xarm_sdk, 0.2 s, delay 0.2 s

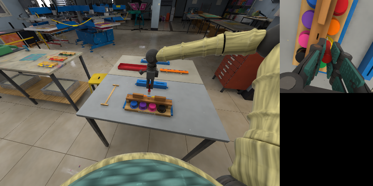R 705 -128 207, 1 0 -100, 97 -26 1, 13. Base. Head -4 43. Camera 132 -7 680, 72 -6 -69, -8 -100 0
arm.set_servo_cartesian([704.8, -128.1, 206.9, 179.3, -0.4, 75.0])
arm.set_gripper_position(101)
base.move(0.0, 0.0, 0.0)
head.move(-4.4, 43.4)

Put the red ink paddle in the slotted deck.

arm.set_servo_cartesian([676.8, -120.6, 201.2, 179.9, -0.4, 75.0])
arm.set_gripper_position(53)
